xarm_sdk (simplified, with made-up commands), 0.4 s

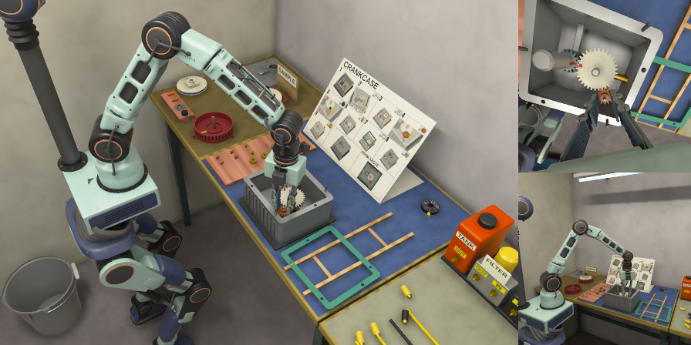R 377 -345 99, 0 -1 -100, 54 -84 1, 25. Base. Camera -132 -1036 1061, 38 61 -70, 85 -53 0
arm.set_servo_cartesian([377.5, -344.6, 99.0, 179.7, 0.1, 32.7])
arm.set_gripper_position(153)
base.move(0.0, 0.0, 0.0)

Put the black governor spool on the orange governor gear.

arm.set_servo_cartesian([377.5, -344.6, 105.8, 179.7, 0.2, 32.7])
arm.set_gripper_position(146)
